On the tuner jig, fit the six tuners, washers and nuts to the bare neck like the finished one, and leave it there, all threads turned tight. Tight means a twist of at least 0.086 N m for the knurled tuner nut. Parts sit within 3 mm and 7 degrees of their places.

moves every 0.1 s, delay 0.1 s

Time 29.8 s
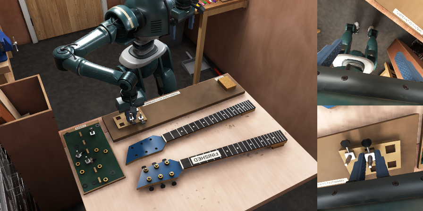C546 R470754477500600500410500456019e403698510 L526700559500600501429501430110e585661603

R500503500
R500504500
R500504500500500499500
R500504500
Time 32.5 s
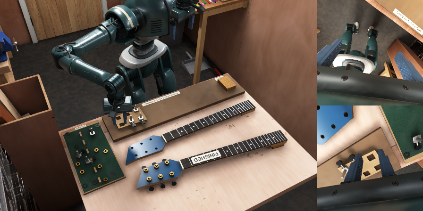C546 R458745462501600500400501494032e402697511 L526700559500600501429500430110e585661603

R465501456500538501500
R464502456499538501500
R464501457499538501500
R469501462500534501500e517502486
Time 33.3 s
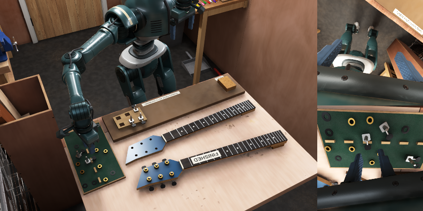C546 R432747430501600501437500577032e413699503 L526700559500600501429501430110e585661603

R493512491
R497509496
hold
R500500500500500500500
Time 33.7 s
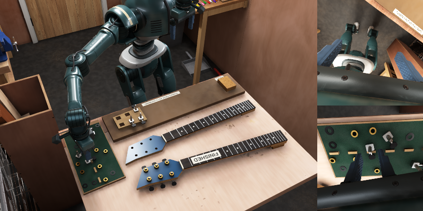C546 R429751427500600501440500580032e417700500 L526700559500600501429501430110e585661603

hold
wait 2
R501506500499501500500
R501512500499502499500
R500519500
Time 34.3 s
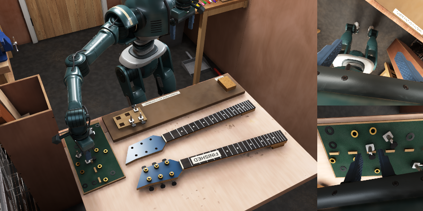C546 R429751427500600500441500581032e417700501 L526700559500600501429501430110e585661603

R500522500500501500500
R500520500500501500500
R500514500
R500507501
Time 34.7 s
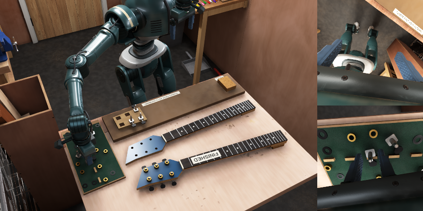C546 R429760427501600500442500582032e417702501 L526700559500600501429501430110e585661603

hold
R500500500
R500500499500500500482
hold
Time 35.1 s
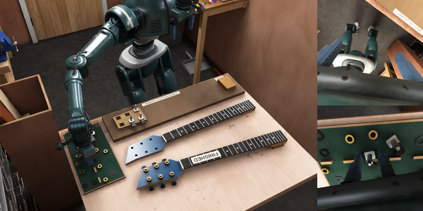C546 R429762427501600500443501582032e417703501 L526700559500600501429501430110e585661603

hold
hold
hold
hold
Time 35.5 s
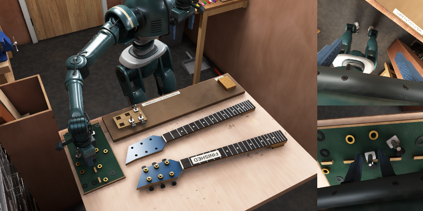C546 R429762427501600500443501582030e417703501 L526700559500600501429501430110e585661603

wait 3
R500500500500500500494
hold
hold
R500492500
R500483500
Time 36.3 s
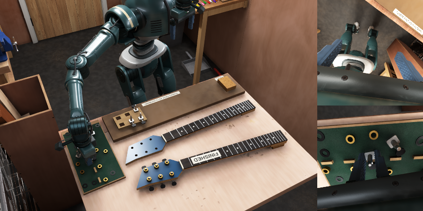C546 R429762427501600500443501582019e417703501 L526700559500600501429501430110e585661603

R500473500
R501468501500501500500
R502468504500505500500
R505473508500511500500
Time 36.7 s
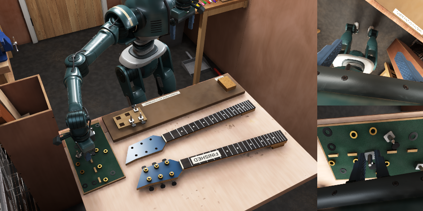C546 R430752427501600500443501582019e417700501 L526700559500600501429501430110e585661603

R510483515500519500500
R515491522500527500500
R520497529500536500500
R523499534500543500500
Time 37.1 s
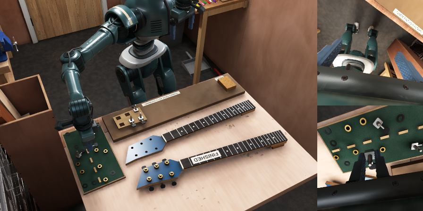C546 R433744433501600499466501594019e411698504 L526700559500600501429501430110e585661603

R525500537500546500500
R525500538501547499500
R525501538501547499500
R526500537500547499500
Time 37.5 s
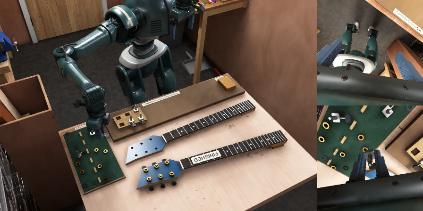C546 R443743448500600499529501596019e403697510 L526700559500600501429501430110e585661603

R526500537500547500500
R525500537501544500500
R521502533501531500500
R518505527500518499500
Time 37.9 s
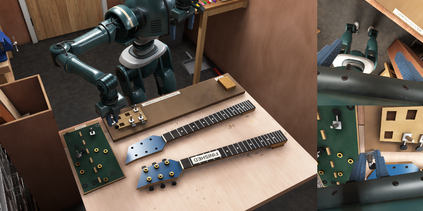C546 R454743464500600500581500558019e399696514 L526700559500600501429501430110e585661603

R513513519
R508520512
R504522505
R501519502
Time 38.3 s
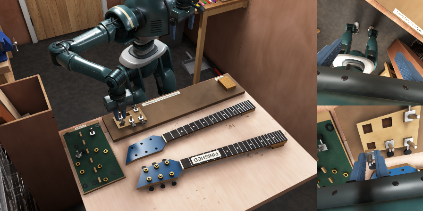C546 R459748472500600500589500545019e398695515 L526700559500600501429501430110e585661603

R500511500500500500500
hold
hold
hold
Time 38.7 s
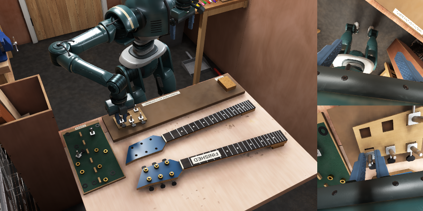C546 R460754473500600500589500545019e398696515 L526700559500600501429501430110e585661603

R500501499501500500500
R500503499502501501500
R500505499
R500504500
R500504500
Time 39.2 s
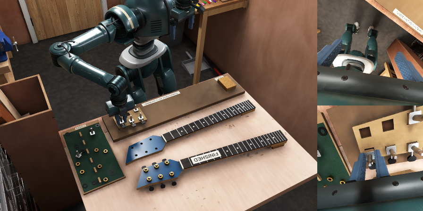C546 R460755472499600502590500544019e399696514 L526700559500600501429501430110e585661603

R500504500
R500505500
R500505500
R500504500
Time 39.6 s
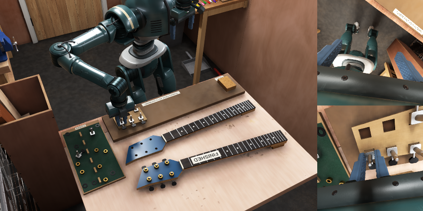C546 R460757472499600502590500544019e399696514 L526700559500600501429501430110e585661603

hold
hold
hold
R500502500500500500510
R500502500500500500509
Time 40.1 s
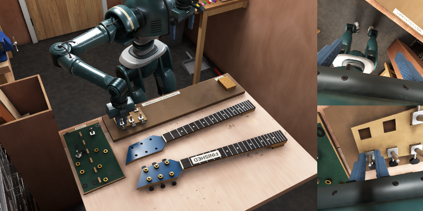C546 R460757472499600502590500544019e399696514 L526700559500600501429501430110e585661603

hold
hold
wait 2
R500492500
R500483500
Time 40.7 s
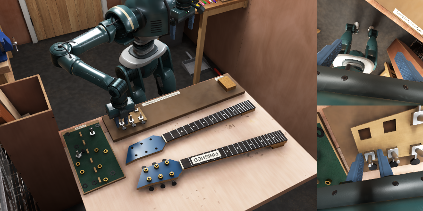C546 R460758472499600502590500544028e399696514 L526700559500600501429501430110e585661603

R499475499
R497473497500501500504
R491478491500504500500
R484486485500508500500
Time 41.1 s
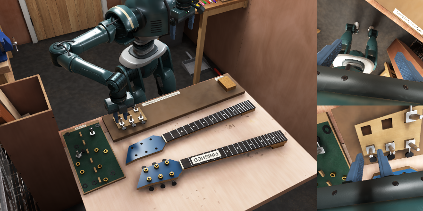C546 R459749472500600502590500544032e399696514 L526700559500600501429501430110e585661603

R477494478500514500500e498502501
R471499472500520500500e497502502
R464501466499526501500e498501501
R459501462499529501500e501500498
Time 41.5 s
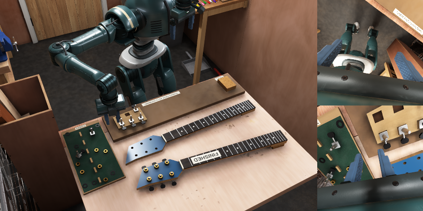C546 R450745463500600502597499526032e398696515 L526700559500600501429501430110e585662603

R457502461499530501500e505502495
R458502461499530501500
R462501464498528501500
R467501468498524500500
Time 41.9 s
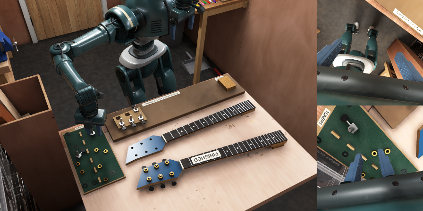C546 R433746447501600502599500483032e400697513 L526700559500600501429501430110e585661603

R473503474499518500500
R478507479499513501500
R486511485499508501500
R492513492
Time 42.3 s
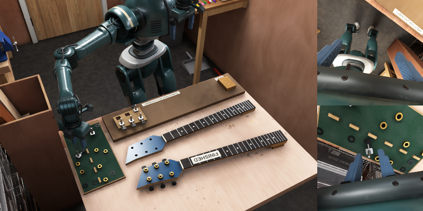C546 R421747436501600501590499456032e405698509 L526700559500600501429500430110e585661603

R497509497500501500500
hold
hold
R500500500
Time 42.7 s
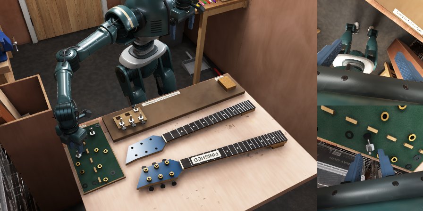C546 R419751434501600500588499453032e407699507 L526700559500600501429501430110e585661603

hold
hold
R500506500
R499513500
R499521500
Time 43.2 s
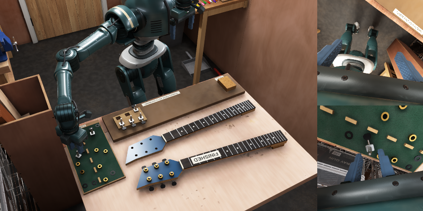C546 R419752434501600500588499453032e407699507 L526700559500600501429501430110e585661603

R500524500
R500521500
R500514500
R500507500
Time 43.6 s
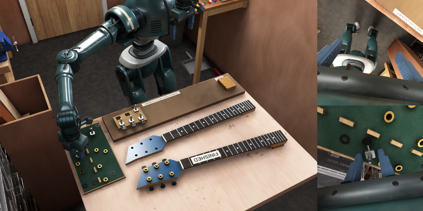C546 R419761434501600500588500453032e407700507 L526700559500600501429501430110e585661603

hold
hold
R500500501500500500482
hold
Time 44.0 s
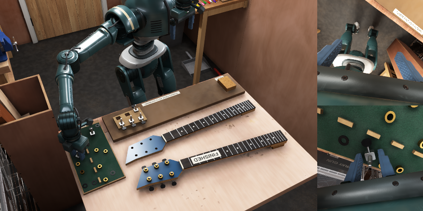C546 R419762434501600500588499453032e407701507 L526700559500600501429501430110e585661603

hold
hold
hold
hold
R500493499500500500494
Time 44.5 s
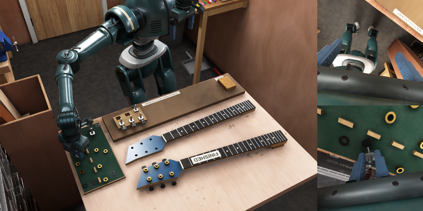C546 R419762434501600500588499453019e407701507 L526700559500600501429501430110e585661603

R500484499
R501474499
R501468501
R503468503500498500500
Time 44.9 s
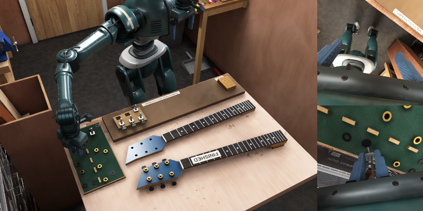C546 R419754434501600500588499453019e407700507 L526700559500600501429501430110e585661603

R505473506500496500500
R511482512500493500500
R516490519500490500500
R522496527500485500500
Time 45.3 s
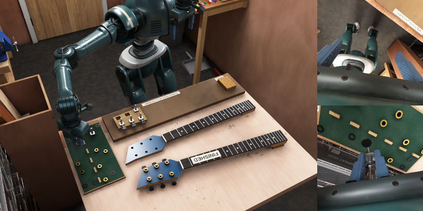C546 R422744437500600500592499460019e405698509 L526700559500600501429501430110e585661603

R528499532500482500500
R533500537500479500500
R536500541501476499500e486498514
R536500542501475499500e489501511
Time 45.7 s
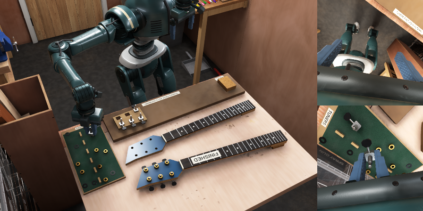C546 R434744452500600499599500486019e398695516 L526700559500600501429501430110e585661603

R536500542501476499500
R537500542501476499500
R537500542501476500500
R535500540500477500500
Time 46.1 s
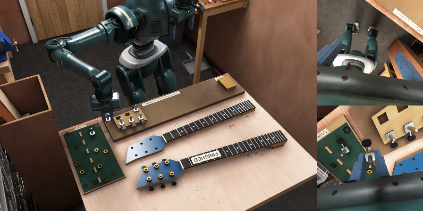C546 R449744469500600499598500521019e394695520 L526700559500600501429501430110e585662603

R532500537500480499500
R527502530501487499500
R522505524501494499500
R515513517
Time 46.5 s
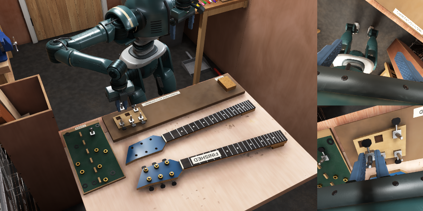C546 R461745484501600499590500544019e395695519 L526700559500600501429501430110e585662603

R509520511
R504522505500500500500
R501518501
R500510500
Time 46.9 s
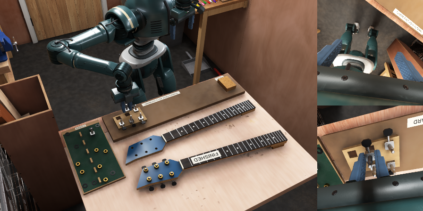C546 R465752488501600500590499545019e396695517 L526700559500600501429501430110e585662603

R500504500
hold
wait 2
R500501500500500501500
R499503500501500501500
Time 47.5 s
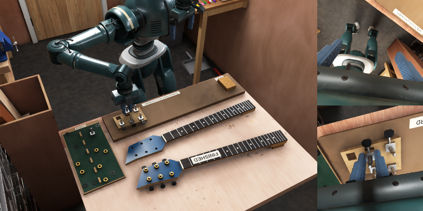C546 R465754488501600500590499545019e396695517 L526700559500600501429501430110e585662603

R499504500501501501500
R500504500
R500505500
R500505500
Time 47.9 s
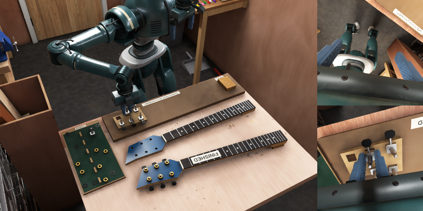C546 R465756488500600500590500544019e397696517 L526700559500600501429501430110e585662603

R500505500
R500505500
hold
hold
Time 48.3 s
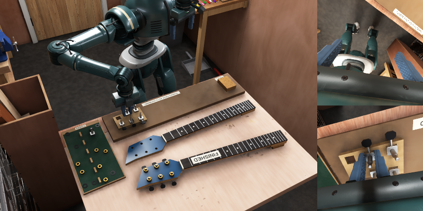C546 R465758488500600500590500544019e397696517 L526700559500600501429501430110e585662603

R500501500500500500510
R500501500500500500509
hold
hold
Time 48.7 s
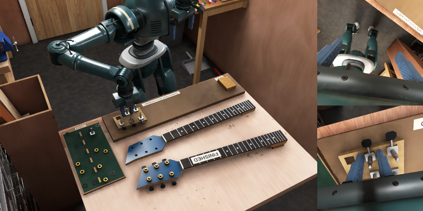C546 R465758488500600500590500544028e397696517 L526700559500600501429501430110e585662603

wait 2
R500492500
R500483500
R499476499
R497474498500500500504
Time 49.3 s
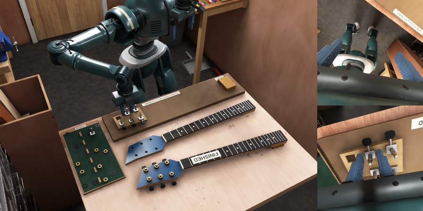C546 R465755488500600500590500544028e396695517 L526700559500600501429501430110e585662603

R490478493
R482485488500501500500
R474493482500502500500e490501510
R468498478500503500500e491501512
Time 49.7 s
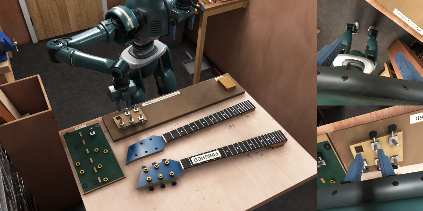C546 R460746485500600500590500543032e394694519 L526700559500600501429501430110e585662603

R461501473500503500500
R455502470500503501500
R456501470500503500500
R462502474500503500500
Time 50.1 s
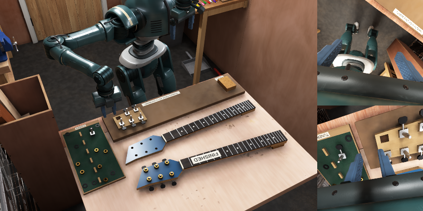C546 R445746474500600501592500540032e390694524 L526700559500600501429500430110e585661603

R469503479499503500500
R475506483
R483510489
R491513494
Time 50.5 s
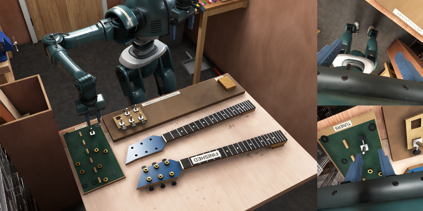C546 R431747465501600500593499536032e389693526 L526700559500600501429500430110e585661603

R496509497
hold
hold
hold
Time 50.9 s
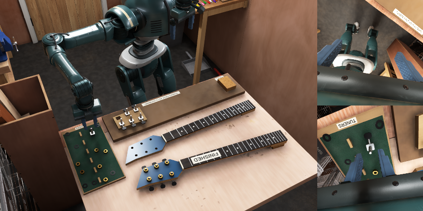C546 R429751463500600500593500536032e389693526 L526700559500600501429501430110e585661603

R501507500500501500500
R501514501
R500521501500501500500
R500523500500501500500e501503498
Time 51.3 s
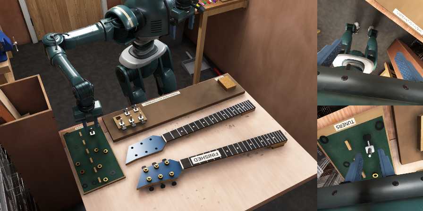C546 R429754463500600500594500535032e389693526 L526700559500600501429501430110e585661603

R500521500e501504498
R500515500
hold
R500502500
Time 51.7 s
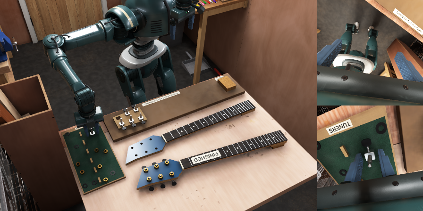C546 R429762463500600500594500534032e390694525 L526700559500600501429501430110e585661603

hold
R500500500500500500482
hold
hold
hold
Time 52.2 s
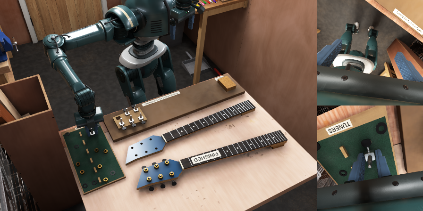C546 R429762463500600500594500534020e390694525 L526700559500600501429501430110e585661603

hold
hold
R500500500500500500494
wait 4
R500494500
R500486500
R501475500
R501468500
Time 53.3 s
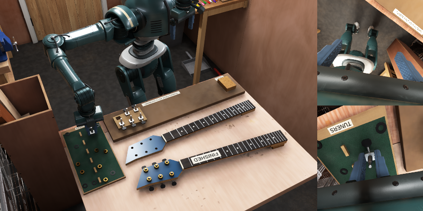C546 R429760463500600500594500534019e390694526 L526700559500600501429501430110e585661603

R502468501
R505473504500499500500
R512481509500498500500
R519489513501497500500
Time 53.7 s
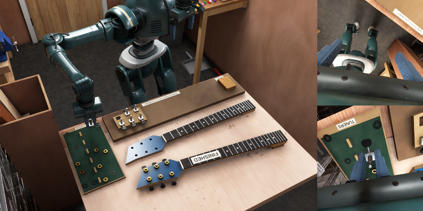C546 R430747464500600500594500535019e389693526 L526700559500600501429501430110e585661603

R527495518501496500500
R532499522500496500500
R534500525500495500500e503503495
R534500525500495500500e504506493
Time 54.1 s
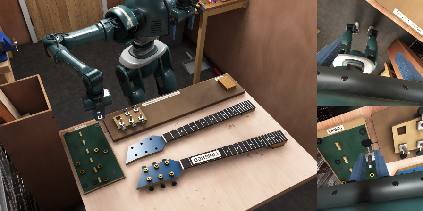C546 R440744471500600500592500540019e390693526 L526700559500600501429501430110e585661603

R530503521
R524507517501499499500
R516514512501499499500
R510520508
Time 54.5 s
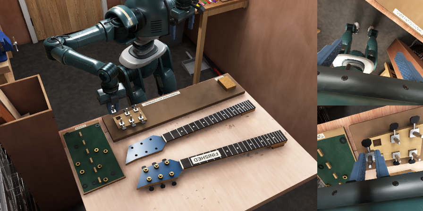C546 R452746480500600500590500544019e392694523 L526700559500600501429501430110e585661603

R504521503
R502517501
R500510500
hold
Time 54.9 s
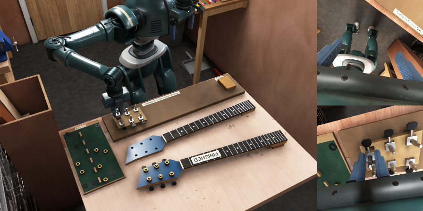C546 R455753482500600501590499544019e392694522 L526700559500600501429501430110e585661603

hold
hold
R500500500
R500502500500501500500
R500503500
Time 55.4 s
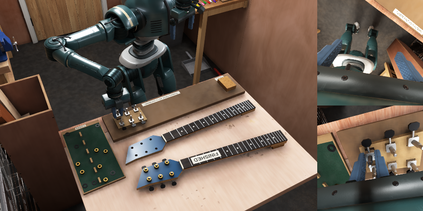C546 R455754482500600500590499544019e392694522 L526700559500600501429501430110e585661603

R500504500
R500504500
R500505501
R500505501
